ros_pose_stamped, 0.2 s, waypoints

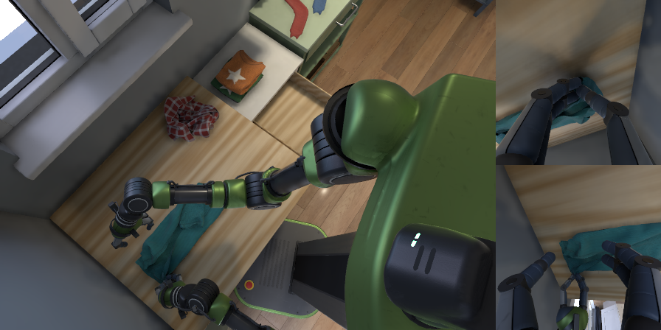R 573 7 902, 4 18 -98, -52 -83 -17, 69, tips 0 -44 146, 12 43 146, -12 43 147. L 452 138 792, 39 -16 -91, 79 56 24, 0, tips 0 5 146, 12 -5 148, -12 -6 147. Base. Camera 235 4 1918, 3 -28 -96, -98 -20 3
right_pose: {position: {x: 0.5734, y: 0.0073, z: 0.9019}, orientation: {x: -0.958, y: 0.273, z: 0.006, w: 0.091}}
right_gripper: {position: 0.0695}
right_thumb: {thumb_x: 0.0000, thumb_y: -0.0440, thumb_z: 0.1458}
right_index: {index_x: 0.0115, index_y: 0.0426, index_z: 0.1465}
right_middle: {middle_x: -0.0115, middle_y: 0.0426, middle_z: 0.1466}
left_pose: {position: {x: 0.4525, y: 0.1382, z: 0.7918}, orientation: {x: 0.468, y: 0.857, z: 0.024, w: 0.215}}
left_gripper: {position: 0.0000}
left_thumb: {thumb_x: 0.0000, thumb_y: 0.0054, thumb_z: 0.1457}
left_index: {index_x: 0.0115, index_y: -0.0046, index_z: 0.1479}
left_middle: {middle_x: -0.0115, middle_y: -0.0057, middle_z: 0.1472}
base: {forward: 0.0000, left: 0.0000, turn_left: 0.000}

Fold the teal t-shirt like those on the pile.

right_pose: {position: {x: 0.5745, y: 0.0061, z: 0.9013}, orientation: {x: -0.958, y: 0.271, z: 0.006, w: 0.089}}
right_gripper: {position: 0.0699}
right_thumb: {thumb_x: 0.0000, thumb_y: -0.0436, thumb_z: 0.1457}
right_index: {index_x: 0.0115, index_y: 0.0428, index_z: 0.1463}
right_middle: {middle_x: -0.0115, middle_y: 0.0425, middle_z: 0.1466}
left_pose: {position: {x: 0.4538, y: 0.1381, z: 0.7940}, orientation: {x: 0.467, y: 0.858, z: 0.027, w: 0.213}}
left_gripper: {position: 0.0001}
left_thumb: {thumb_x: 0.0000, thumb_y: -0.0217, thumb_z: 0.1281}
left_index: {index_x: 0.0115, index_y: 0.0189, index_z: 0.1343}
left_middle: {middle_x: -0.0115, middle_y: 0.0169, middle_z: 0.1349}
